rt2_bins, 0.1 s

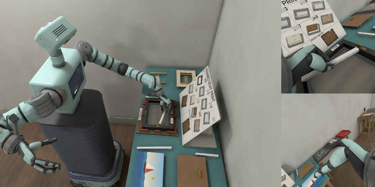R 239 -504 432, 78 44 -44, 45 -89 -7, 81, tips 13 -10 103, 18 89 104, 3 90 105. L 591 33 42, -9 -37 -92, -97 23 0, 1, tips 13 -30 104, 13 -49 105, 6 -37 53. Base. Camera 583 -790 1017, -12 70 -70, 99 12 -4

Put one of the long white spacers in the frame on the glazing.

0 128 128 128 128 128 128 0 128 128 128 128 128 128 128 128 128 127 128 127 129 128 135 255 128 128 128 128 128 128 128 128 128 128 128 128
